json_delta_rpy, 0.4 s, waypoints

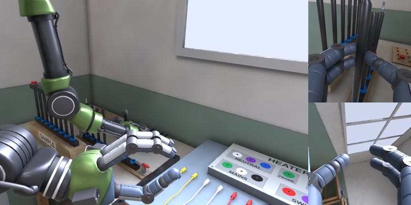R 404 -221 423, 97 0 25, -25 0 97, 30, tips 0 -24 146, 12 23 147, -12 23 147. L 211 478 166, -91 42 0, 42 91 0, 8, tips 0 13 144, 12 -11 146, -12 -11 146. Base. Camera 357 -504 619, 8 94 -34, 100 -8 3

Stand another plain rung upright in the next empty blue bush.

{"right": {"position": {"x": 0.2, "y": 0.0, "z": -0.1}, "thumb": {"thumb_x": 0.0, "thumb_y": -0.3, "thumb_z": 0.2}, "index": {"index_x": 0.0, "index_y": 0.3, "index_z": 0.1}, "middle": {"middle_x": 0.0, "middle_y": 0.3, "middle_z": 0.1}}, "left": {"position": {"x": 0.5, "y": -0.6, "z": -11.2}, "rotation": {"roll": 0.0, "pitch": -0.1, "yaw": 0.0}, "grip": 0.00, "thumb": {"thumb_x": 0.0, "thumb_y": -20.5, "thumb_z": -9.4}, "index": {"index_x": 0.0, "index_y": 19.5, "index_z": -8.9}, "middle": {"middle_x": 0.0, "middle_y": 19.6, "middle_z": -9.7}}}
